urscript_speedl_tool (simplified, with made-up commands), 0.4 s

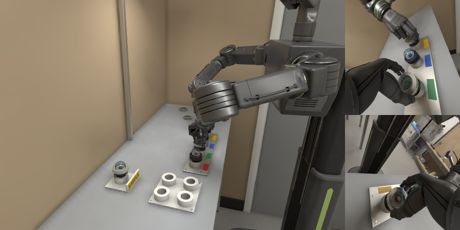R 175 474 1066, -1 100 0, 43 1 -90, 59, tips 12 4 105, 20 76 105, 5 75 105, -9 35 49, -19 34 44. L 121 473 897, 2 100 -2, 31 -2 -95, 60, tips 13 -2 104, 20 -75 106, 5 -76 105, -8 -34 55, -18 -33 49. Base. Camera 547, 0 37 93, 100 -1 0

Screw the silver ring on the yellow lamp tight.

right: speedl(in_tool([0.000, -0.001, 0.003, 0.00, 0.00, -0.82]), a=5)
right: rq_move(69)
right: set_thumb([0.000, 0.000, 0.000])
right: set_index([0.000, 0.000, 0.000])
right: set_middle([0.000, 0.000, 0.000])
right: set_ring([0.000, -0.002, 0.006])
right: set_little([0.001, 0.000, 0.004])
left: speedl(in_tool([0.008, 0.008, 0.009, 0.03, -0.01, -0.82]), a=5)
left: rq_move(66)
left: set_thumb([0.000, 0.000, 0.000])
left: set_index([0.000, 0.000, 0.000])
left: set_middle([0.000, 0.000, 0.000])
left: set_ring([0.000, 0.001, 0.004])
left: set_little([0.001, 0.000, 0.003])
set_base([0.000, 0.000, 0.000])
